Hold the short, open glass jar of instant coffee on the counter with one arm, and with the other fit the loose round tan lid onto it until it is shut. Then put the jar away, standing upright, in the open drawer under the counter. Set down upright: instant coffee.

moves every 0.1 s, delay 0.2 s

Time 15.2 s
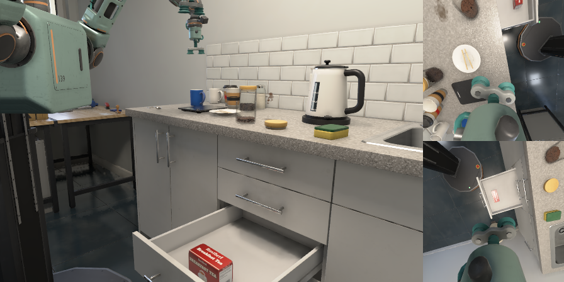C513 R486467455499600505576497565040e425408411 L482484578503600497403502474040e431410527

hold
R501502503502501500500 L502502498
R503507508504504500500 L506504494499498499500
R506513513507507500500 L512508488499497498500
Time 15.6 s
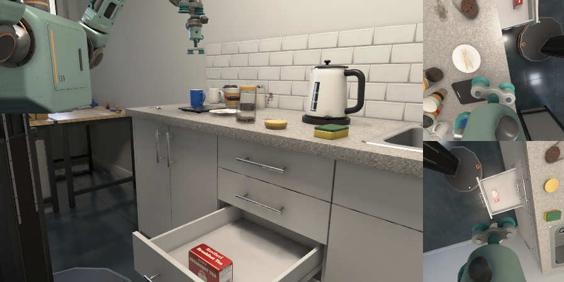C513 R486467456499600506576497565040e426409410 L482484577503600497403502474040e431410527

R508518519511509500500 L516511484499495497500
R510522523514511501500 L521514479498494496500
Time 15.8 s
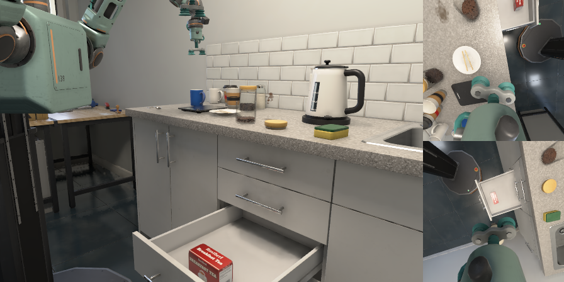C513 R487470459500599510579494560040e429411407 L484486575504600496404503472040e431410526

R511523524515512501500 L524516476497494495500
R510523525515513500500 L525518475497493495500
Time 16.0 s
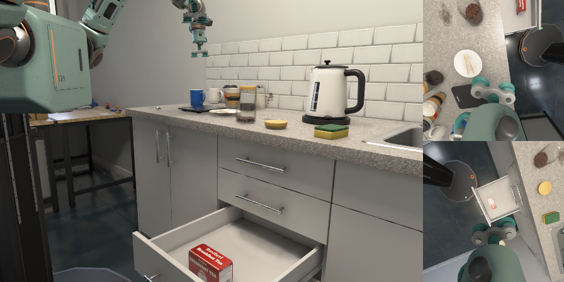C513 R490476465501597522585488551040e435416402 L490490570508600495406506466040e433411525

R510523526515513500500 L524518475498493495500
R510523526515513500500 L524517475498493494500
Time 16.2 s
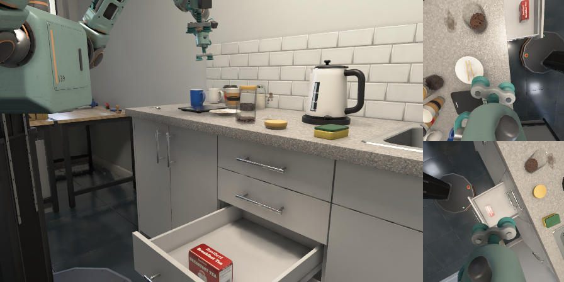C513 R491479469503595530589484543040e441422397 L494493565511599494408508463040e434412524

R510523526515513500500 L525518475497493494500e510510490
R510524526515513500500 L525518475497493495500
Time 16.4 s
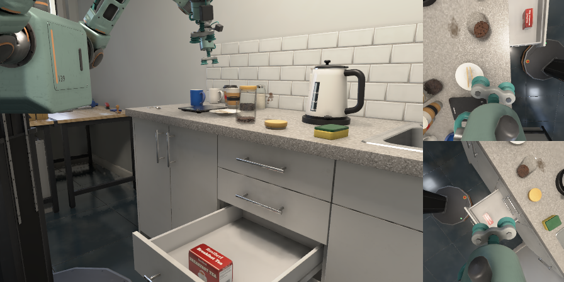C513 R493484475506592539592480533040e446428394 L499497560515599493410511458040e436414522

R511524526515512500500 L525518475497493495500
R511524526515513500500 L525518475497493495500
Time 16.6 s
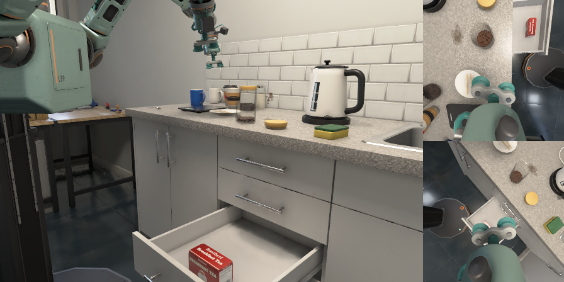C513 R496491482511586550595477519040e450435392 L506502553519598492413513452040e439417520

R510524526515513500500 L525518474498493495500
R509524526515513500500 L525518474498493495500e507507497
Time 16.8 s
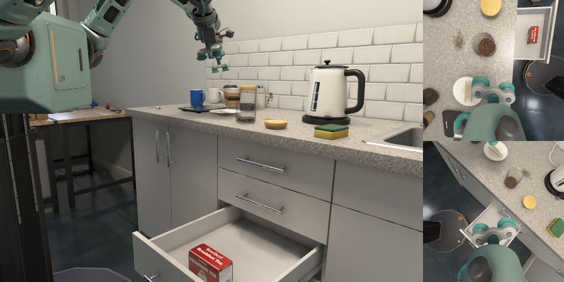C513 R498495486514582556597476510040e454441391 L510505549522597491416515448040e441419519

R510524526515513500500 L525518475497492494500e505503505
R510524526515513499500 L524517475497492494500e506504504
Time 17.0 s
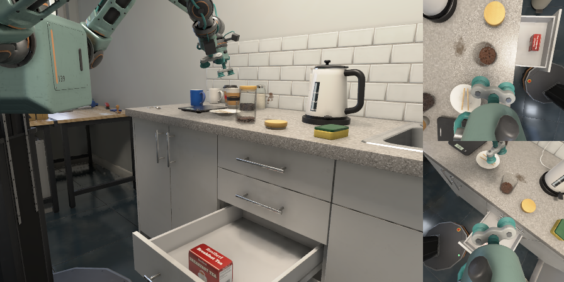C513 R500500491520576562597476498040e457448391 L515509544526596491419516443040e443421518

R509524527515512499500 L524517476498493494500e508507503
R510524527515512500500 L525517475498493495500e510510502
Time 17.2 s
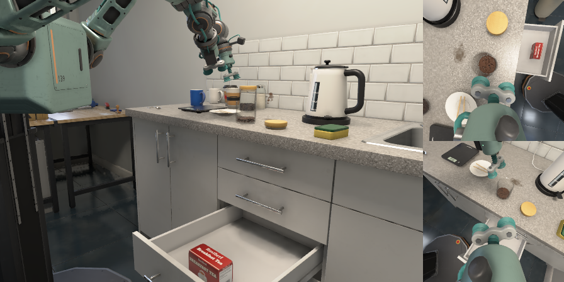C513 R502505497526569568596477486040e460455391 L521512538530595491424518438040e444422519

R511525526515513500500 L525518474497493495500e511511503
R510525526515513499500 L525518475497493494500e511511506
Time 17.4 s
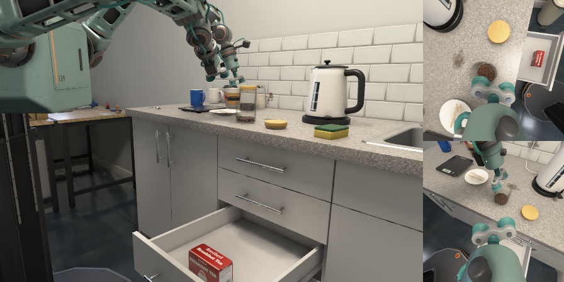C513 R504510503532561572595479476040e463462393 L526516533534594491427520434040e446424520

R509524526515513499500 L525518476498493494500e512513505
R509524526515513500500 L525517475498493495500e513516502
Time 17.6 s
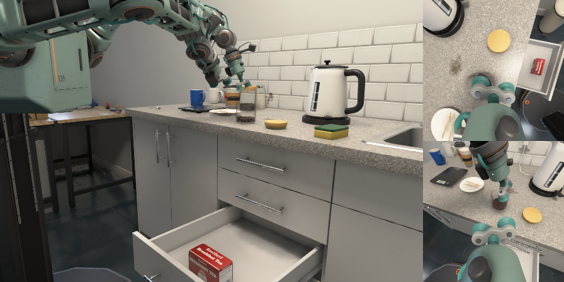C513 R507515508539553575592482464040e465470396 L531520527538592491432521430040e449426521

R510525526515513500500 L524517475498493495500e514518500
R510524525514512499500 L522517477498493495500e513518499
